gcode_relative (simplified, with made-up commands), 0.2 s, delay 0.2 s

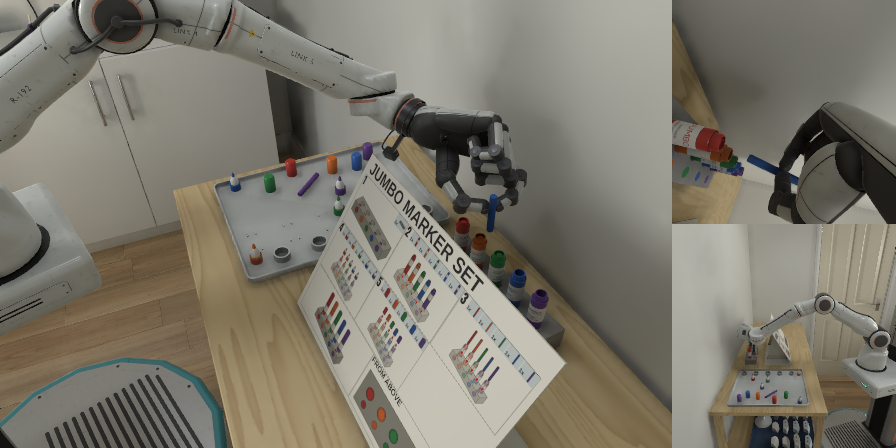R 696 -512 184, -43 -82 -39, 85 -51 14, 0, tips 25 53 155, 26 77 157, 9 64 89, -14 61 79, -31 60 72. Base. Camera 130 -900 715, 44 63 -64, 79 -61 -6

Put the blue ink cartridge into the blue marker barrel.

G91 G1 X-4.2 Y-27.8 Z-4.1 A-2.5 B4.0 C-0.7 S0.0
